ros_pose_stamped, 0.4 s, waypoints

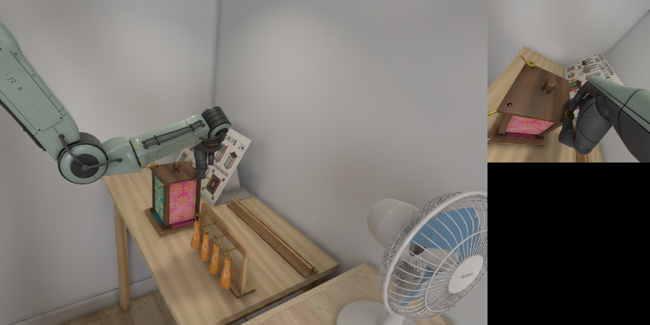R 596 224 192, 0 4 -100, 16 99 4, 8, tips 23 37 128, 24 74 131, 8 53 80, -13 49 71. Base. Camera 340 -715 660, 37 84 -39, 93 -36 10
pose: {position: {x: 0.5959, y: 0.2244, z: 0.1920}, orientation: {x: -0.080, y: -0.997, z: -0.019, w: 0.001}}
gripper: {position: 0.0078}
thumb: {thumb_x: 0.0226, thumb_y: 0.0366, thumb_z: 0.1277}
index: {index_x: 0.0237, index_y: 0.0742, index_z: 0.1305}
middle: {middle_x: 0.0080, middle_y: 0.0526, middle_z: 0.0797}
ring: {ring_x: -0.0132, ring_y: 0.0494, ring_z: 0.0712}
base: {forward: 0.0000, left: 0.0000, turn_left: 0.000}

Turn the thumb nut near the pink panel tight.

pose: {position: {x: 0.5955, y: 0.2220, z: 0.1919}, orientation: {x: -0.351, y: -0.936, z: -0.020, w: -0.007}}
gripper: {position: 0.0000}
thumb: {thumb_x: 0.0225, thumb_y: 0.0407, thumb_z: 0.1268}
index: {index_x: 0.0248, index_y: 0.0681, index_z: 0.1285}
middle: {middle_x: 0.0080, middle_y: 0.0531, middle_z: 0.0768}
ring: {ring_x: -0.0132, ring_y: 0.0505, ring_z: 0.0682}
